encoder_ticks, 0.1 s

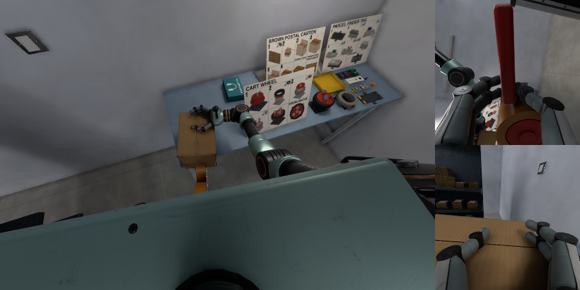R joints 24 -3 50 83 -79 -23, 557 19 202, 14 98 -12, 98 -12 15, 59, tips 0 -39 146, 12 38 147, -12 38 147. L joints -31 8 87 92 -96 -117, 148 57 129, -14 -99 -3, -12 5 -99, 16, tips 0 18 145, 12 -16 146, -12 -14 145. Torso joints 894. Base. Camera 111 -12 814, 43 -8 -90, -19 -98 0
2326,2016,2613,2998,1152,1782,59,0,-39,146,12,38,147,-12,38,147,1700,2139,3038,3095,953,717,16,0,18,145,12,-16,146,-12,-14,145,894,0,0,2048

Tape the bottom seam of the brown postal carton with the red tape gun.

2327,2016,2604,2995,1156,1769,62,0,-41,146,12,38,147,-12,38,147,1706,2147,3043,3102,955,698,1,0,-3,136,12,-2,140,-12,-3,140,894,0,0,2048
